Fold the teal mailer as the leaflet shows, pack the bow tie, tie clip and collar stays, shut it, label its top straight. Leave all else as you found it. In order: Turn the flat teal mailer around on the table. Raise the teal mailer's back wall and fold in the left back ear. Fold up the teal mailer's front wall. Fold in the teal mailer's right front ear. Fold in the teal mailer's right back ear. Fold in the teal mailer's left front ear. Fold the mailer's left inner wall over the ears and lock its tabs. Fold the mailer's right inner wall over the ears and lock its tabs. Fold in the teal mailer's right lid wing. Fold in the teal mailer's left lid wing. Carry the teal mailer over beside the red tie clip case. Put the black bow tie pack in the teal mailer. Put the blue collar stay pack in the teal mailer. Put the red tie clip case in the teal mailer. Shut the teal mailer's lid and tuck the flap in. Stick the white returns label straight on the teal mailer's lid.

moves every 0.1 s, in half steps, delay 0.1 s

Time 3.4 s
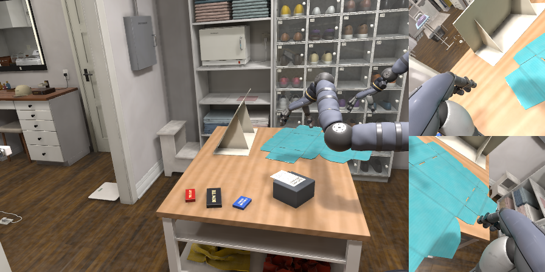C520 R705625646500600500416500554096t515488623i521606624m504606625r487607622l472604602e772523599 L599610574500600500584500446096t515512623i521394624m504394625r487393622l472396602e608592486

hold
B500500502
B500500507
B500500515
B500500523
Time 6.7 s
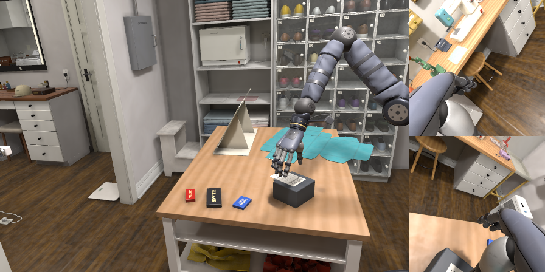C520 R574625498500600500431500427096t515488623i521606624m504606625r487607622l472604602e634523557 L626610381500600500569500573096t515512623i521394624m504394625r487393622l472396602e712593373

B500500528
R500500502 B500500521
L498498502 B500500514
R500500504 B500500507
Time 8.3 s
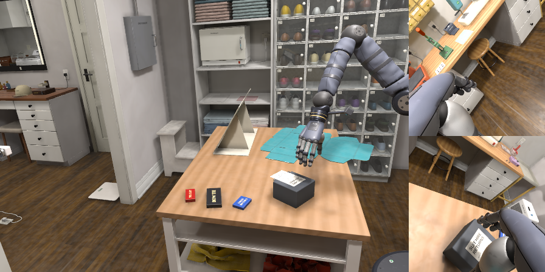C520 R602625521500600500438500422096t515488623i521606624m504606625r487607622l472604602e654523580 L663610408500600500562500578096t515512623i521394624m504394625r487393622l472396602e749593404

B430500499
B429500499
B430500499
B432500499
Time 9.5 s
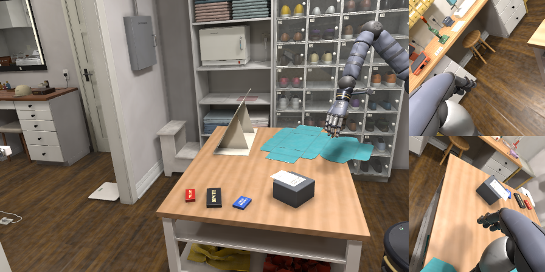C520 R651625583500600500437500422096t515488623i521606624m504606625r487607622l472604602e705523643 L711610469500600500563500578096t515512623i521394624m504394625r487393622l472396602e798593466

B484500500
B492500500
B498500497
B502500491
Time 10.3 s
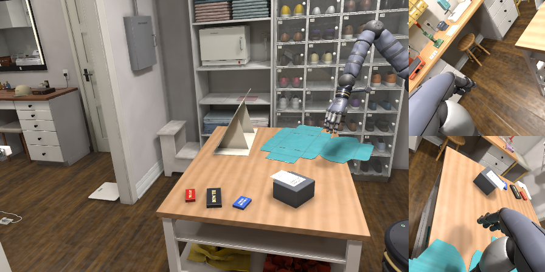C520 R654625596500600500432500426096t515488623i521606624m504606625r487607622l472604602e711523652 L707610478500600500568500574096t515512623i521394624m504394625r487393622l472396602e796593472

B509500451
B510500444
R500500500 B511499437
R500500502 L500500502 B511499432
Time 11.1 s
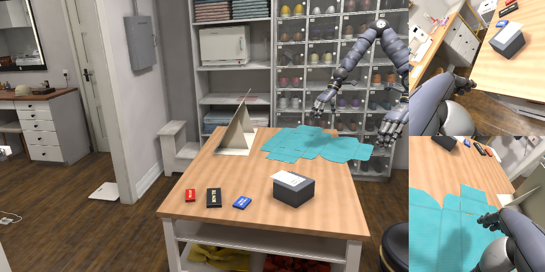C520 R659625648500600500410500457096t515488623i521606624m504606625r487607622l472604602e732523678 L664610519500600500590500543096t515512623i521394624m504394625r487393622l472396602e747592479

B515499418
R502500502 B515499417
B514499417
B514499419
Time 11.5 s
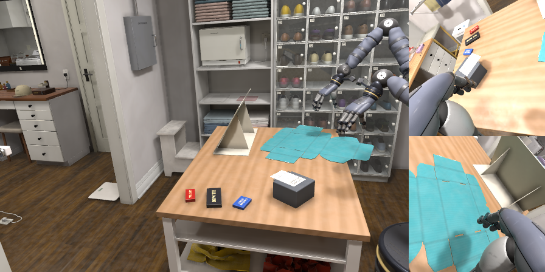C520 R672625679500600500402500480096t515488623i521606624m504606625r487607622l472604602e751523690 L645610553500600500598500520096t515512623i521394624m504394625r487393622l472396602e716592494

B514499422
B513499425
B512499429
B511499434
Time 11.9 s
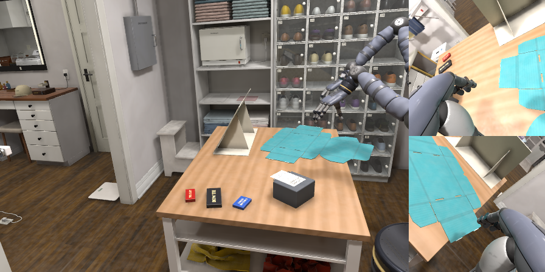C520 R692625705500600500400500504096t515488623i521606624m504606625r487607622l472604602e771523697 L636610588500600500600500496096t515512623i521394624m504394625r487393622l472396602e691592514

B511499440
R500498498 B510499446
L498500496 B508499452
B507499460
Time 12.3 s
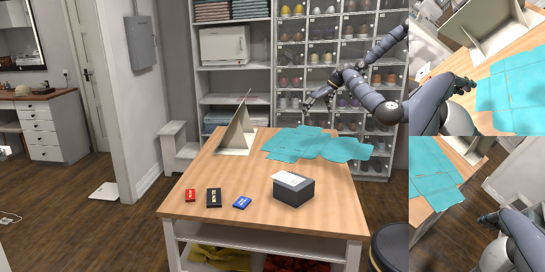C520 R710625721500600500402500521096t515488623i521606624m504606625r487607622l472604602e788523699 L635610616500600500598500479096t515512623i521394624m504394625r487393622l472396602e675592535

R500500498 B506499468
B504499476
B502500484
R498498498 L500500496 B501500492
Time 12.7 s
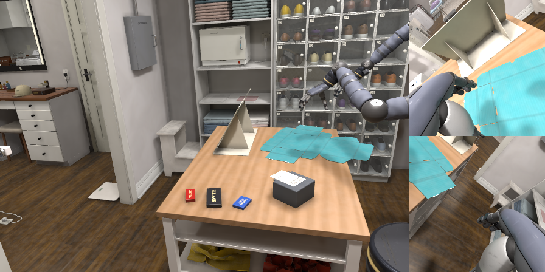C520 R720625727500600500405500530096t515488623i521606624m504606625r487607622l472604602e797523699 L636610630500600500595500470096t515512623i521394624m504394625r487393622l472396602e667592547

hold
hold
hold
hold
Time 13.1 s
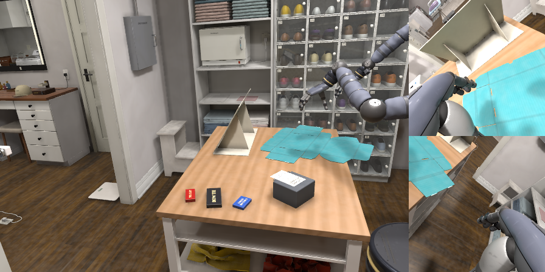C520 R721625728500600500405500531096t515488623i521606624m504606625r487607622l472604602e798523698 L636610631500600500595500469096t515512623i521394624m504394625r487393622l472396602e667593548

hold
hold
R496498502500500502500
R492498505500500506500
R485496509499500512500
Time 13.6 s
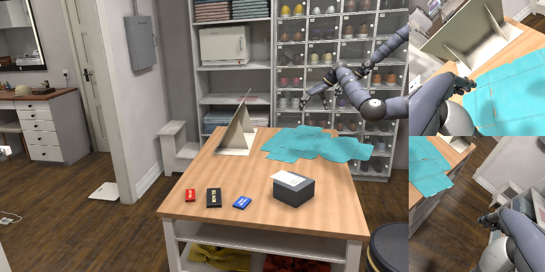C520 R721625728499600500405499531096t515488623i521606624m504606625r487607622l472604602e798523699 L636610631500600500595500469096t515512623i521394624m504394625r487393622l472396602e667593548

R481496513499500514500
R477496516499500518500
R470494520500502522500
R468492524500502524500
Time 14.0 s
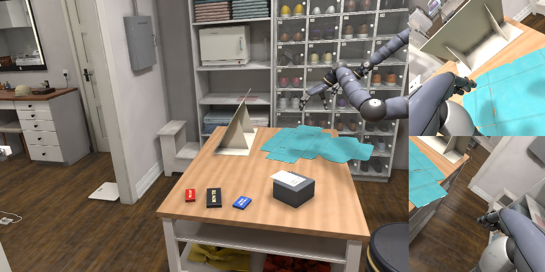C520 R715624731487599499406488531096t515488623i521606624m504606625r487607622l472604602e803529703 L636610631500600500595500469096t515512623i521394624m504394625r487393622l472396602e667593548

R466494529500504524500
R463494533502506526500
R461496535502508528500
R459500537502510526500e519578538
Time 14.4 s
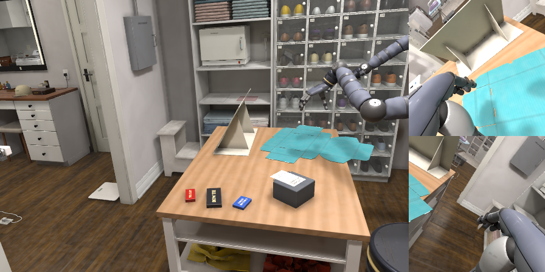C520 R707622738468595501411470534096t515488623i521606624m504606625r487607622l472604602e808540710 L636610631500600500595500469096t515512623i521394624m504394625r487393622l472396602e667593548

R457506539500510524500
R451514542500514526500
R447524538498514522500e499616540
R448530530497512516500e490608531
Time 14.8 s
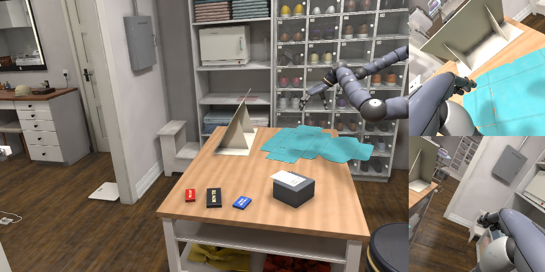C520 R697624746452587504421455541096t515488623i521606624m504606625r487607622l472604602e810558718 L636610631500600500595500469096t515512623i521394624m504394625r487393622l472396602e667593548

R443538516493510512500e478612526
R438542503491508507500e464610521
R429546489492504501500e451606516
R424552474490498497500
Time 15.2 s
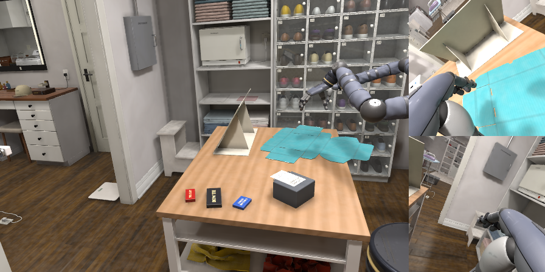C520 R684632749446584502428452549096t515488623i521606624m504606625r487607622l472604602e806581724 L636610631500600500595500469096t515512623i521394624m504394625r487393622l472396602e667593548

R417550458490492493500
R416546445493486489500e422584496
R420538440499480488500e423576490
R430534441505476484500e425560486
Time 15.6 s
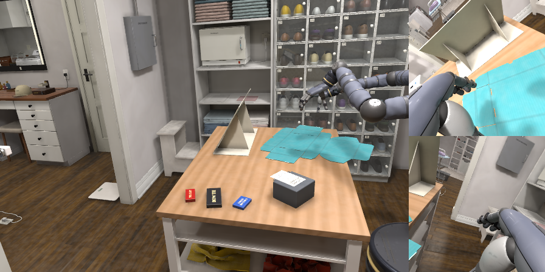C520 R666643739452587492421460547096t515488623i521606624m504606625r487607622l472604602e791602725 L636610631500600500595500469096t515512623i521394624m504394625r487393622l472396602e667593548

R440526445509472483500e427544484
R446520444513468483500e429534483
R450514442515466485500e431526483
R453510438515462487500e433520481
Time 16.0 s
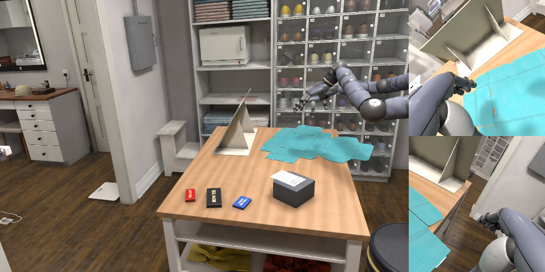C520 R653649726465593489408469525096t515488623i521606624m504606625r487607622l472604602e774612721 L636610631500600500595500469096t515512623i521394624m504394625r487393622l472396602e667592548

R455504434513458489500e435516479
R459498431511458493500e437510479
R463492431510458497500e442506477
R467486433512458499500
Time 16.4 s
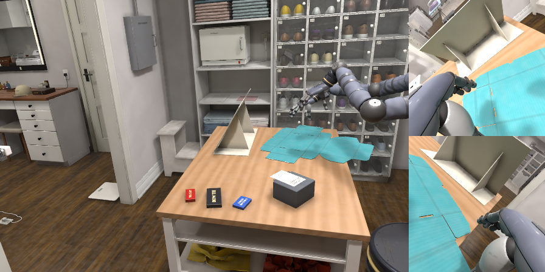C520 R644650711475596489404475493096t515488623i521606624m504606625r487607622l472604602e760616717 L636610631500600500595500469096t515512623i521394624m504394625r487393622l472396602e667593548

R471484436510460501500
R475484438508462501500
R478482444506466502500
R482482450506470504500
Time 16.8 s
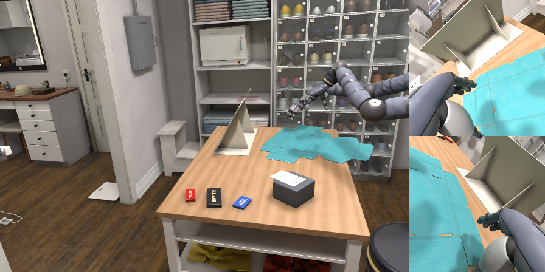C520 R638647698479597489410476463096t515488623i521606624m504606625r487607622l472604602e749616712 L636610631500600500595500469096t515512623i521394624m504394625r487393622l472396602e667592548

R485484457506472504500
R489484465504478504500
R492488471502484504500
R495492482502488504500
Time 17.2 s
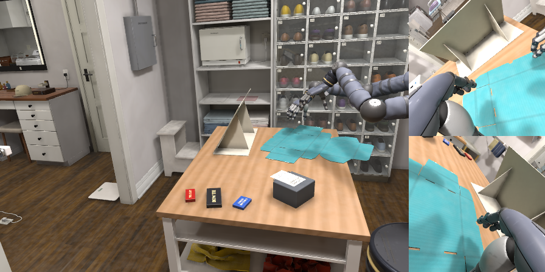C520 R635643689478597488420475446096t515488623i521606624m504606625r487607622l472604602e742615708 L636610631500600500595500469096t515512623i521394624m504394625r487393622l472396602e667592548

R497494490
hold
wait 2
Lt507496501i500497499m500499500
Lt537474501i501491496m500491499r500496499
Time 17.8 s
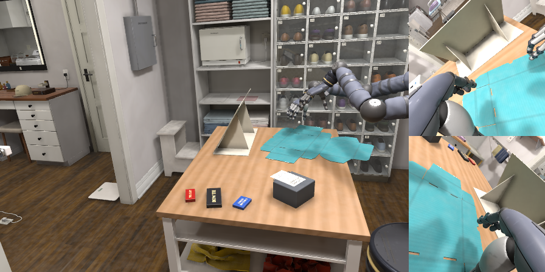C520 R634642687477596488422474443096t515488623i521606624m504606625r487607622l472604602e740615707 L636610631500600500595500469096t515512623i521394624m504394625r487393622l472396602e667592548

Lt558443487i503475486m500478495r498487495l497496497
Lt551417467i505469479m500461483r496472485l494491493
Lt512410453i505470475m500464479r496469480l490484486
Lt487436463i503484485r497478484l491484485
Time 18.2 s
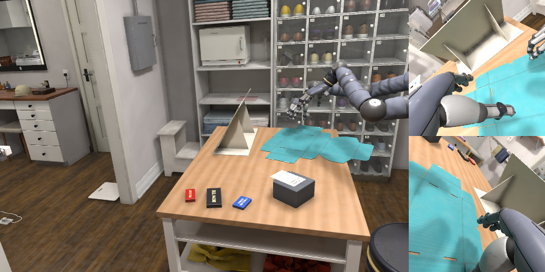C520 R634642687477596488422474443096t515488623i521606624m504606625r487607622l472604602e740615707 L636610631500600500595500469076t573462613i524373613m504371620r486380616l470394601e667592548

Lt479467481m500490491r498488489l493487486
Lt486489495i500497496l497494493
Lt492495498i500499498l498496495
Rt507504501i500503499m500501500 Lm501499499l499498497
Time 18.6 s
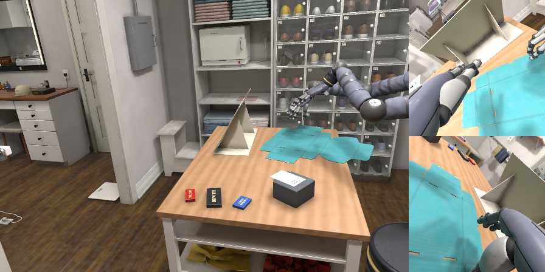C520 R634642687477596488422474443096t515488623i521606624m504606625r487607622l472604602e740615707 L636610631500600500595500469033t560399576i527357598m504346602r482356599l461379588e667592548

Rt537527501i501509496m500509499r500504499 Li500500499m501498498
Rt558557487i503525486m500522495r499513495l497504497 Li500499499l499498497
Rt551582467i505531479m500539482r496528485l494509493 Lt501500500i500499499m500499498
Rt512589453i505530475m500536479r495531480l490516486
